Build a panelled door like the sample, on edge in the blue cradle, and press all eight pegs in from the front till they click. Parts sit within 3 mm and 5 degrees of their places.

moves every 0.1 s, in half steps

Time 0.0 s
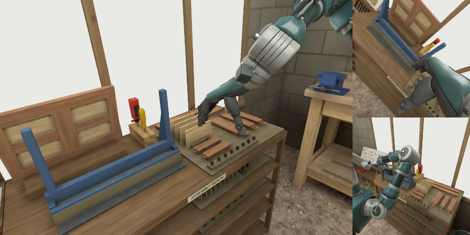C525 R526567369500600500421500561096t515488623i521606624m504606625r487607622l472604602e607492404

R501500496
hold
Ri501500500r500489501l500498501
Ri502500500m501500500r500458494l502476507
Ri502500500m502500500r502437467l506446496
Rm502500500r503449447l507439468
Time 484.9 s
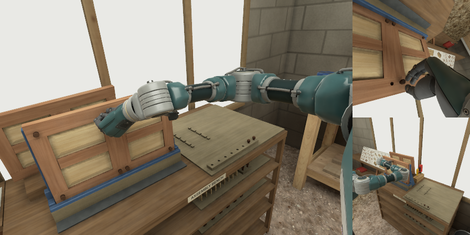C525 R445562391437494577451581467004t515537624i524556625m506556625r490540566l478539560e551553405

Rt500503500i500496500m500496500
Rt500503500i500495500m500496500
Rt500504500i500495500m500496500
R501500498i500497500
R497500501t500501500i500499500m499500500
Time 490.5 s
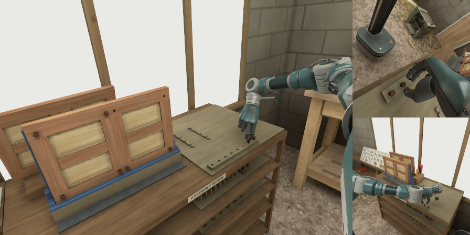C525 R577627453490599504461500408022t515528624i524565625m507565625r490540566l479539560e622550408

R501498498500500500500
hold
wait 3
R501498498
hold
hold
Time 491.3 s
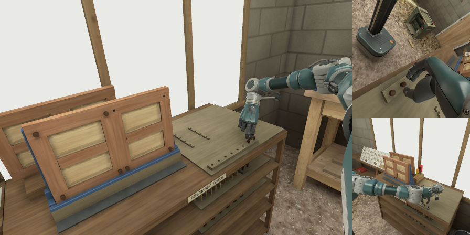C525 R577627453490599504461500408022t515528624i524565625m507565625r490540566l479539560e622551408

R501498498
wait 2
R500504496
R500510496
R501520496
R502524494
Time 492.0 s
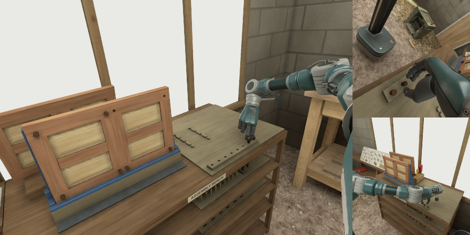C525 R577629453490599504461500408022t515528624i524565625m507565625r490540566l479539560e621552408

R501520496
R501512496t500503500i499497500m500498500
R500506496t500505500i499495500m500496500
R500500496501500498500t500505500i500495500
Rt500505500i500495500m500496500
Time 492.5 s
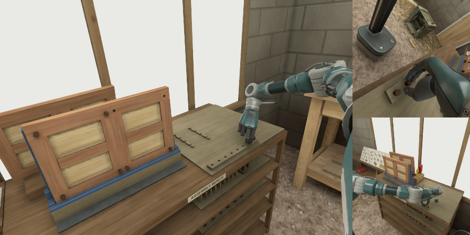C525 R577633453490599504460500408015t515532624i523561625m507562625r490540566l479539560e620553408

Rt500505500i500495500m500496500
Rt500504500i500495500m500496500
Rt499500500i500498500m500495500
Rt500505498i500498499m499499499
Rt501511496i499496498m499498498r500500498l500500498
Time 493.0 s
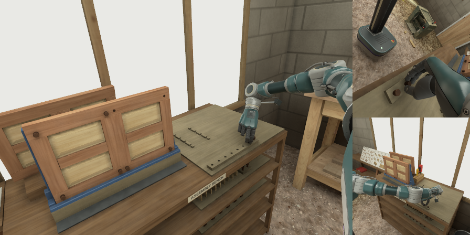C525 R577633453491599504460500408008t515534625i524557626m507558625r490540566l479539560e620553408

Rt501515495i499495498m499497498r500500497
Rt501512496m500495498l501500497
Rt501508497m500496498r500500497
Rt502508498r500500497l501500497
R501494496
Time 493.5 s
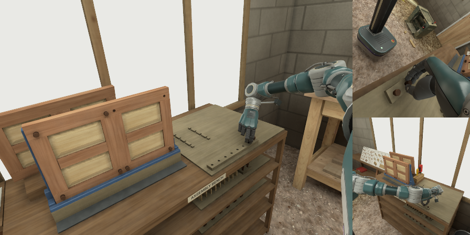C525 R577633453491599504460500408005t515537624i524557625m506558625r491540562l480539556e620553408

R501486496r500500497l500500498
R501474498l500500498
R498464495502500501500r499500497l500500498
R481460487509498504500
R461458473519494507500r499501498l500501499
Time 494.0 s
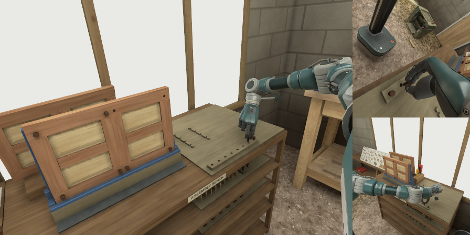C525 R576626453490599507461502408006t515537624i524557625m506558624r490540558l479539553e624550407

R435450457528490511500
R416438445536490511500t501510497i498494498l500501499
R403434438540488513500t502512496i498493497m500495498r500501499l500501499
R400436437537488514500t502513495i498492497
R398440436536488513500r500502499l500501499
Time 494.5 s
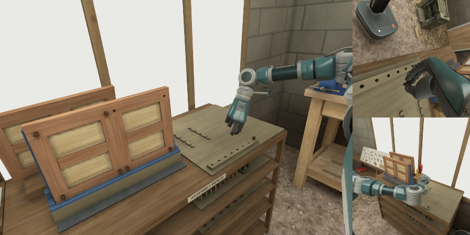C525 R554611441479591536468528409005t515537624i524556625m506558624r490541557l478541551e633542403

R398444436534488513500
R396446436534488513500t502512496m500494498
R395448437534490513500
R397448438532490512500
R397450438533490510500e436518529
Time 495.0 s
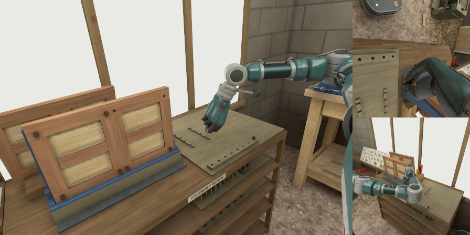C525 R526596426466573559473552419005t515537624i524556625m506558625r490542556l478542551e625545407

R395452437534490511500
R395452437534488511500t501508497i499495498m500497498r500501499
R396454440533488510500
R394454441534490513500
R394456441536490513500
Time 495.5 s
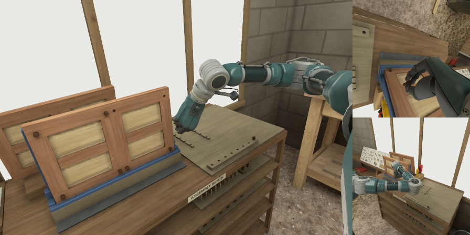C525 R500584413455552573474570434006t515537624i524556625m507558624r490543556l478542551e599551414

R394456441536488511500
R393456443538488512500t502508498e379500493
R392456447540488513500t502510497i498494498m499496498
R393456449542488514500t502511497i498493498m499495498
R396458453542486514500t502513496m500494498
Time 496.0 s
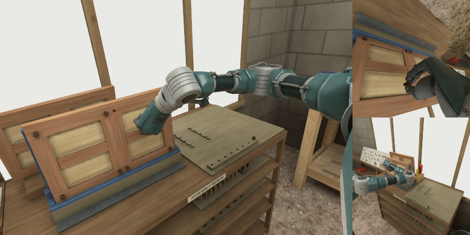C525 R467570398442516580470587461005t515537624i523557625m506558624r490543555l478542551e566552411

R416466462536488511500
R441474476526492510500i499492497
R471486487515494506500
Rt502508498i499494498m499496499
hold
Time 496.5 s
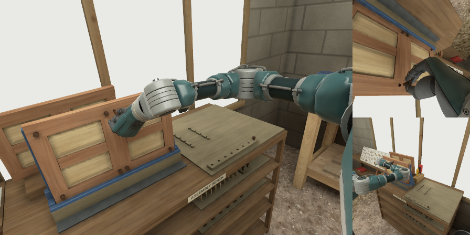C525 R453564392436496577466591477005t515537624i524556625m507558625r490543555l478542551e554551407

R501500498
hold
R499500502
R500498506
R498498510
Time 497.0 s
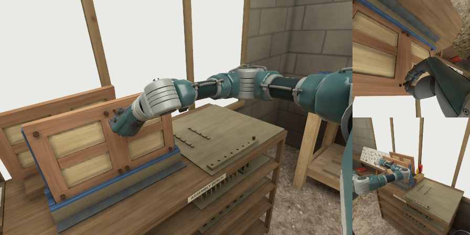C525 R453564393436496577466591477005t515537624i524556625m506558625r490543555l478542551e554551407

R498498510
R499498508
R498498506
R497498503
R496498500
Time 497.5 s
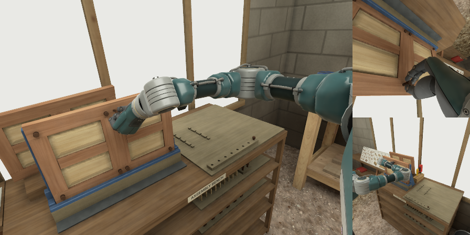C525 R453564396436496577466591477005t515537624i524556625m506558625r490543555l478542551e555551407

R496500499
R496500499
R496500499
hold
R498498499
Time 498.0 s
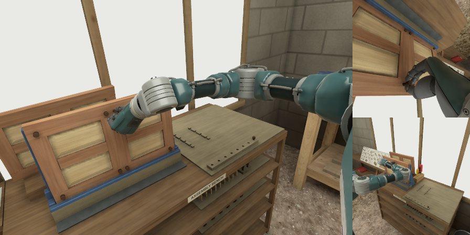C525 R451564397436496577466591477005t515537624i524556625m506558625r490543555l478542551e555551407

R497498501
R499498504
R499498502
R497498501
R497498503
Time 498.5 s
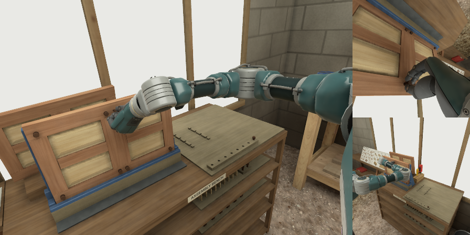C525 R451564398436496577466591477005t515537624i524556625m506558625r490543555l478542551e555551407

R496498505
R495498507t501509497m501496498
Rt501511496i498493497
R501500496t501513495m500495497
R501500496
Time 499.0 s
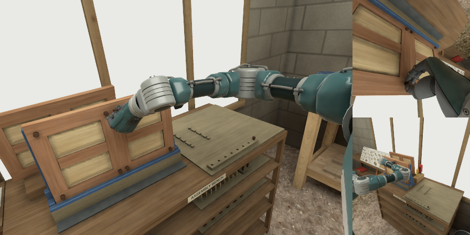C525 R450564398436496577466591477005t515537624i524555625m507558625r490543555l478542551e555551407

hold
Rt501512496
hold
hold
R498498499t502515495i498491497m500493497
Rt502521492i497489495m500491496
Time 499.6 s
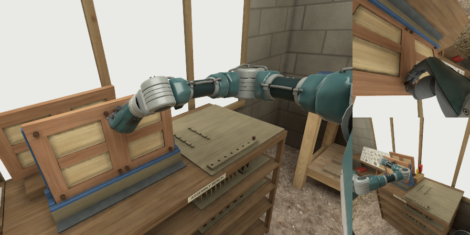C525 R450564398436496577466591477004t515537624i524555625m506558624r490543555l478542551e555551407

R497498501i497488495
R497498503m499490495
R497498503t503521491
R496498505
hold
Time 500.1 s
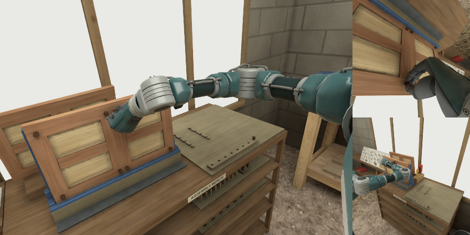C525 R450564399436496577467591477004t515538624i523555625m506558624r490543555l478542551e555551407

R496498505
R493498506
Rt502516494i499491497m500493497
Rt501505498i500497499m500497499
Rt500499500i500501500m500501500
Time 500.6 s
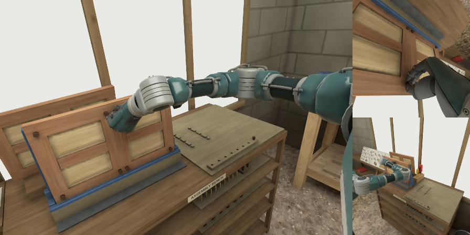C525 R449564400436496577467591477005t515537624i524556625m506558624r490543555l478542551e555551407

Rt500499500m500501500
Rt500499500i499502500m500502500
Rt500498500i499502500m500502500
Rt500497500i499503500m500503500
Ri500503500m500503500
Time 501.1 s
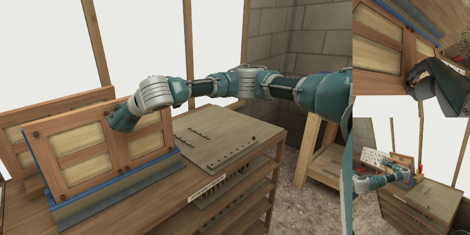C525 R449564400436496577466591477012t515533624i523560625m506562624r490543555l478542551e555551407

R501500496m500501500
Rm500499500
Rt500499500i500501500m500499500r500498502l500499502
R502498494t500498500i500501500r500499504l500499503
R505498491i501502500m500501500r500497505l501498506
R515498478m500501501r500499506l500499504
R521498467t500499501l500500502
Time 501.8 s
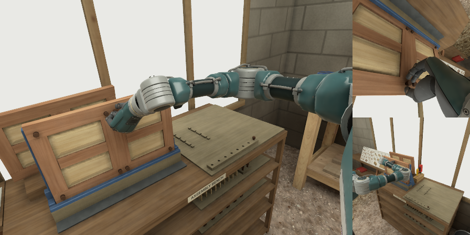C525 R451564398436496577466591477017t515531624i524563625m506562625r490540561l478540556e555551407

R513496471r500500504l500500502
R501494481m500501500r500500502
R495492490r500500502
R495492492l501500502
Rr500500501
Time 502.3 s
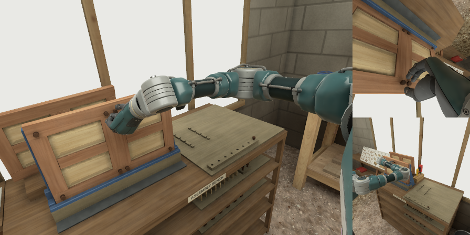C525 R451563394436496577466591477018t514530625i524563625m506564625r490540565l478540558e553550406

hold
Rl500499501
Rt501506500i500496500m500495500
hold
Rt500506500i500496500m500495500
Rt500506500i500495500m500495500
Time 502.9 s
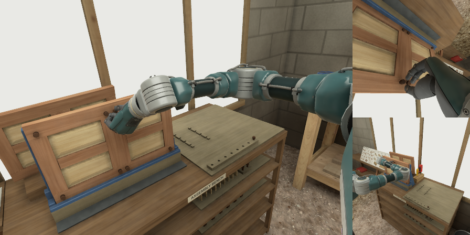C525 R451563394436496577466591477008t515536625i524560625m506559625r490540566l478539560e553550406

Rt500506500m500495500
Rt500506500i500495500m500495500
Ri500495500m500495500
Ri500495500
R497498501t500505498i499498499m500498499l500500499
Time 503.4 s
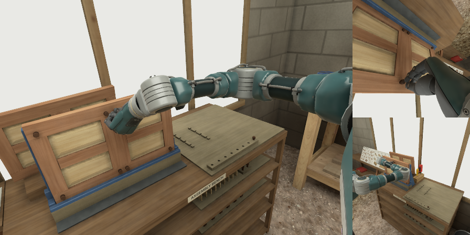C525 R451563394436496577466591477000t515542625i524553626m506552626r490540566l478539560e553550406

R493498506t501513495i498495498m500495497r500500498l501501498
R491498512t501513495m500494497r500500497l501501497
R491500512t500504499i500499500m500498499r500500497
R493500514r500500497l500500498
R491500518r500500497l500500498
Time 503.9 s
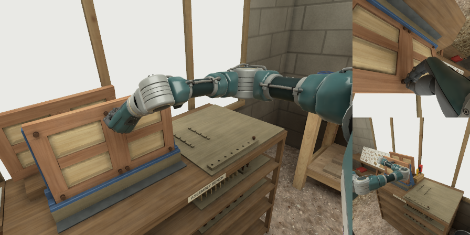C525 R450563396436496577467591477000t515543625i524551625m506552625r490540562l479540557e553550406

R490500522r500501498
R486500525t501505498l500501499
Ri500501500
R489498524t501505498i500502501
R493498512i501503501
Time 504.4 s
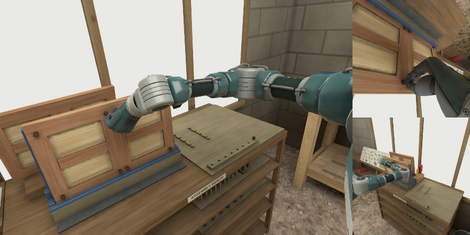C525 R449563397436497576467591476000t514542625i523549624m506551625r490541561l479541555e553551406

R503494497i501503501
R506496489
R506498489
R504496491
hold
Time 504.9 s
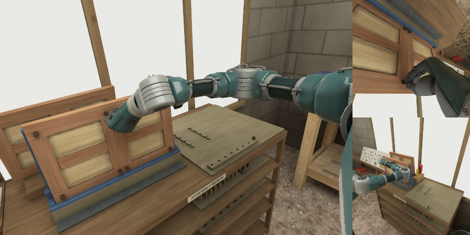C525 R450563396436496577467591477000t515543624i524552625m506552625r490541561l479541555e553550406

hold
hold
hold
R502500494i499499500
hold
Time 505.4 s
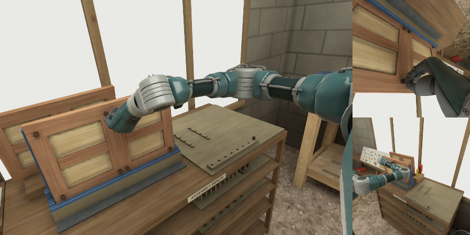C525 R450563396436496577466591477000t515543624i524553625m506552625r490541561l479541555e553550406

hold
Ri500498499
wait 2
R500498500
R499496502
R498496506i499499500
R495498509
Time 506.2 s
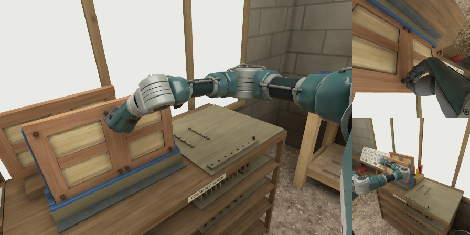C525 R450562396436496577466591477000t515543624i524552625m506552625r490541561l479541555e553550406

R493500512
R491500518
R488500521
R487500523t500504498
R487498523
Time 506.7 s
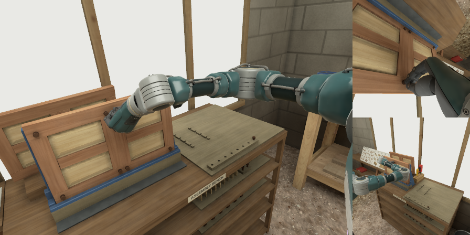C525 R450563397436496576467591476000t514542624i523549624m506551625r490541561l479541555e553551406

Ri501503501
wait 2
Rt501504499
hold
Rt500504499
hold
Ri501504502
R488498521
hold
R488500521
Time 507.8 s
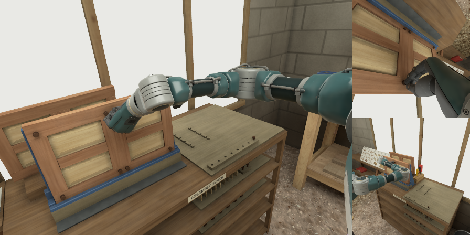C525 R450563397436497577467591476000t514541624i523548623m506551625r490541561l479541555e553551406

R486500520t500504498
hold
hold
Ri502506502
Rt500504499
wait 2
R490500520
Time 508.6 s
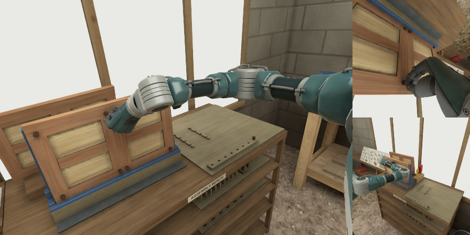C525 R449564397436496577467591476000t513541624i523547622m506551625r490541561l479541555e553551406

R490502520
R490504522
hold
hold
R490502520t501512495i501503502m500495498
Rt503521491i500499500m499491495r500500499l500500499
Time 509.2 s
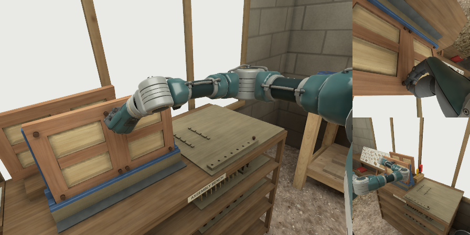C525 R449564397436496576467591477000t513541624i523546622m506551625r490541561l479541555e553551406

Rt504525489i499497499m499490494r500501498l500500498
Rr500501497l500501498
Rt504523490m500491495l500501498
Rr499501498l500501498
Rt504523490i499497500r499501498
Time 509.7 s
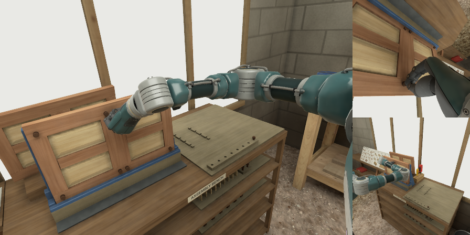C525 R449564397436496576467591477000t513543623i522545621m507551625r490542557l478542552e553551406

hold
R490500522t505524490
R489500524i499497499
R488500526
R492500521
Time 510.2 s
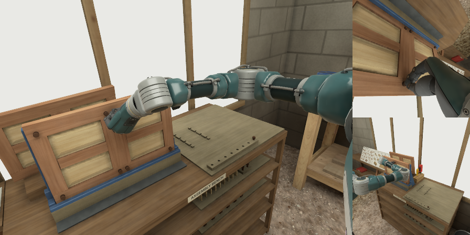C525 R449564398436496576467591477000t513543624i522545622m507551625r490543556l478542551e553551406

hold
hold
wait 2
R495498513
R498498506
R501494498
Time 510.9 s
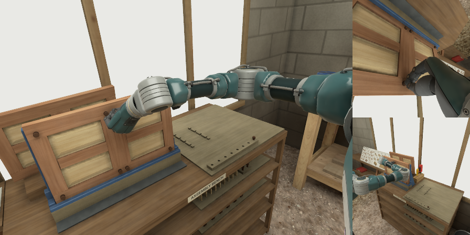C525 R449564398436496577467591477000t513544624i522546622m508551625r490543556l478542551e553551406

R505492493
R507490488
R508490484
R509492482i498493497
R507496486
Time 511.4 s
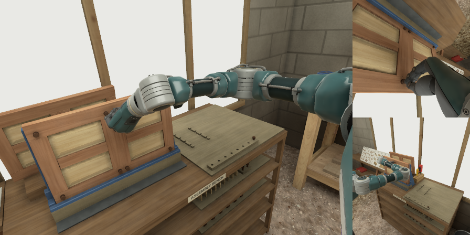C525 R450562396436496577466591477000t514545624i523549624m508551625r490543556l478542551e553551406

hold
hold
Rt503519492i498495498m498491495r500501499l500501499
Rt502510496i499499500m498495498r500501498l500501498
R503498497t502505498i500502501m498498499
R517502500494502498500t502500499i501505501m499502500r500499501l501499501
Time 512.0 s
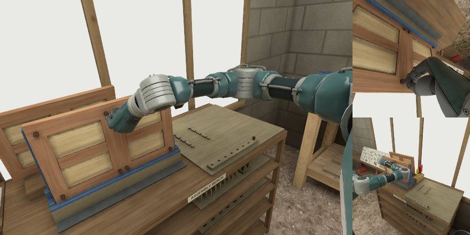C525 R451562395436496577466591477000t514544624i523550625m506552625r490544555l478543550e553551406

R538506508485506494500t502490499i502511501m499509500r500498506l501499504
R570516520473508492500t502483500i502515501m500514501r500497509l501497506
R595524531466512489500t500484501i500511501m500512501r500498509
R611528541462512488500t500491501i499506500m500506500l500499503
R615532545460512487500r500500502l500500502
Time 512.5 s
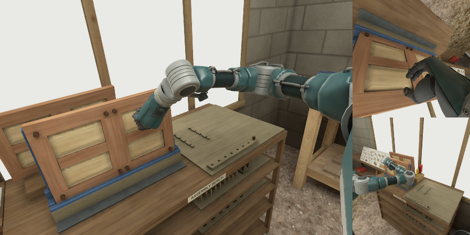C525 R473569404443523579471584455023t516528624i524565626m506566626r490540565l478540556e570551412

R617536548462512488500r500500501e626496517
R614538549464512487500t499500500l500500502e627490509
R613540553466512487500t499501500i500499500m501499500e627488498
R612542555466512489500
R612542555466510489500l501500501
